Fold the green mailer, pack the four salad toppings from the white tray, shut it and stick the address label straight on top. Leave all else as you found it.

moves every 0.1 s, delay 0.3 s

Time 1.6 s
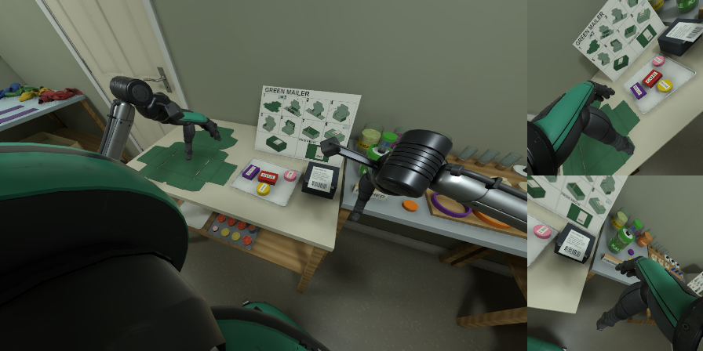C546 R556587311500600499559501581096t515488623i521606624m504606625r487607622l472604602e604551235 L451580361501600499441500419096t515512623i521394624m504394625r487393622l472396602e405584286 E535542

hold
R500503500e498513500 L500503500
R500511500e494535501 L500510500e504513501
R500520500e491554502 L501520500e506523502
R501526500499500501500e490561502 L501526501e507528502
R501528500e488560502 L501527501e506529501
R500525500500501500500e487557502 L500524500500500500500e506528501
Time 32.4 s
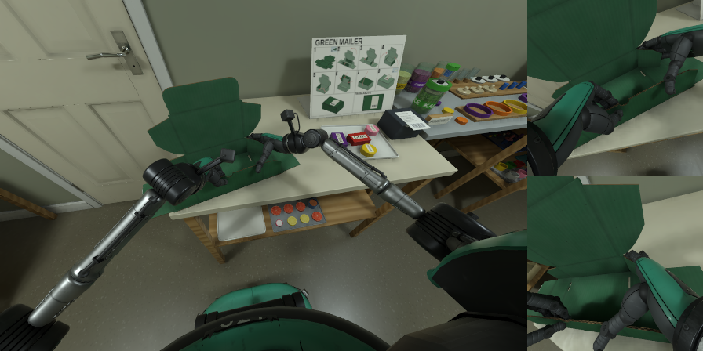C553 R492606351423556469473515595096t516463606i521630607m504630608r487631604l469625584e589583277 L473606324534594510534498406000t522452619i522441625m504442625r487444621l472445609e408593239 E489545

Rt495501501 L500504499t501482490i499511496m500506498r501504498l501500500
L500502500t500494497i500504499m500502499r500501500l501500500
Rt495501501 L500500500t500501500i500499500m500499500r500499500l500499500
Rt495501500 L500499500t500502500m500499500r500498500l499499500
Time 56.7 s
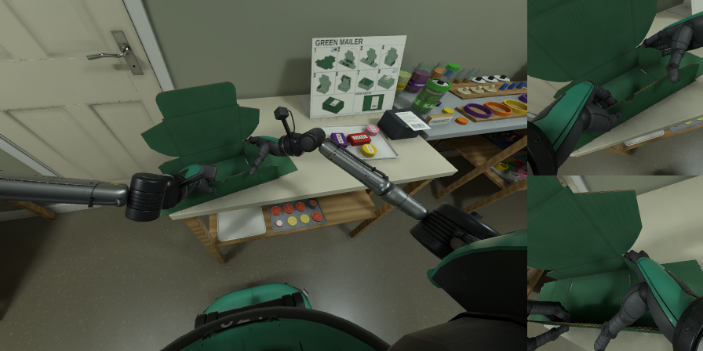C553 R489605346422555470482525595096t515464606i522629608m504631608r488631604l470624585e591582276 L466607319532594513526505403000t516454623i520441624m504444624r488444620l473445608e389520264 E489545

R506498498501505500500l500500501 L503504500505505502500e502505503
R506500498501505500500 L503504500506505502500
R506501498500504500500i499500500m501499501l500499501 L503504500505505502500t501475486i500515494r500502499
R505499499500503500500l501499501 L502504501504504501500
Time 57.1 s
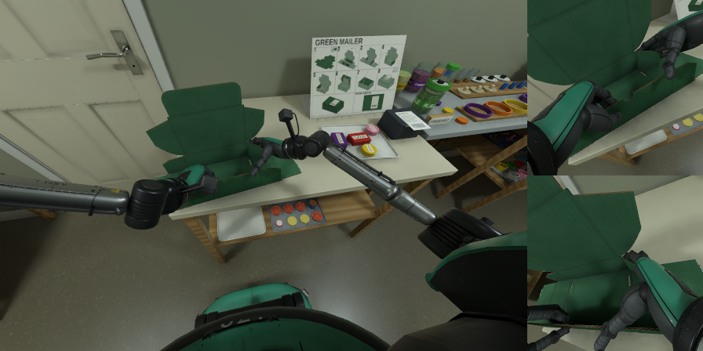C553 R492604345420554476488525596096t515464606i522628608m504630608r488631604l469624584e594583274 L468607320531593518518513402000t516454623i520441624m504444624r488446620l473445608e390519265 E489545

R503500500500502500500l501499502
Ri500500499 L501504500501501500500
R501500500500501500500m500499500
Ri500501499l500501499
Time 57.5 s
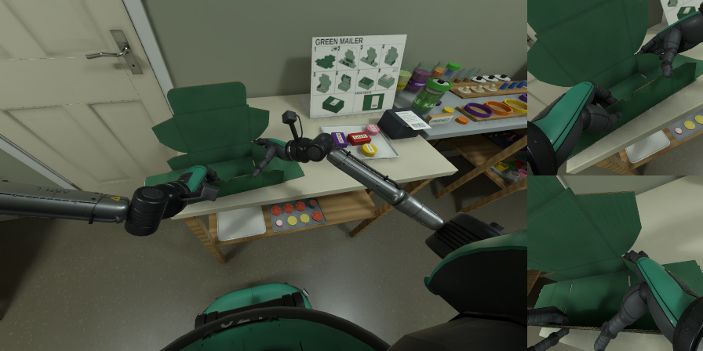C553 R494604344419555481494525597096t515464606i521629608m505630609r488631604l470624584e596582271 L469607320530592523512521403000t517454622i521440624m504444624r488446620l473445608e390521264 E489545

R500500500l500502498 L500504500
Rm499500500 Lt500476487
R500500501500499500500
R500501501l500501498
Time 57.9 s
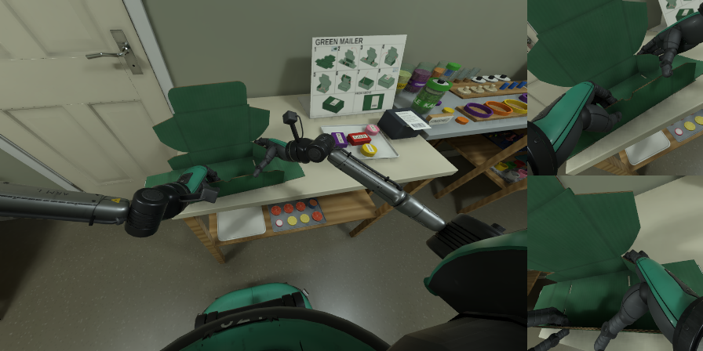C553 R494604344418555482495525597096t515464606i521630606m505630608r488631604l470624584e596582270 L469607320530592524512521403000t517454622i522440624m504444624r488446620l473445608e390521264 E489545

R500502501501499499500 L500504499499502501500
R500502501502498499500 L501504498499503501500
R500501502l499502497 L501505497499504500500
R500501502501499500500 L501505497499504500500
